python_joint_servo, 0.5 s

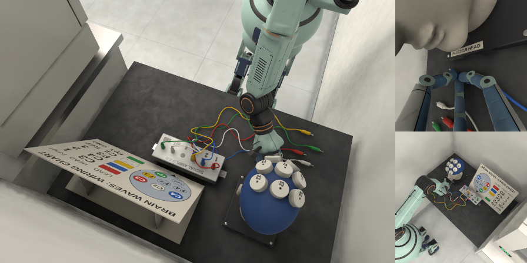R joints -4 54 103 124 40 17, 584 179 20, 52 57 -64, -43 -47 -77, 5, tips 0 -18 147, 7 0 144, -7 0 144. Torso joints 287. Base. Camera 897 37 839, -39 -17 -91, -39 92 -1
arm.servo_j([-0.071, 0.937, 1.800, 2.165, 0.690, 0.297])
arm.gripper.move(0.005)
arm.move_thumb(0.000, -0.018, 0.147)
arm.move_index(0.007, 0.000, 0.144)
arm.move_middle(-0.007, 0.000, 0.144)
torso.move(0.287)
base.move(0.000, 0.000, 0.000)

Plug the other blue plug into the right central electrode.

arm.servo_j([-0.103, 0.657, 1.911, 1.805, 0.496, 0.405])
arm.gripper.move(0.009)
arm.move_index(-0.009, -0.002, 0.134)
arm.move_middle(0.010, -0.003, 0.134)
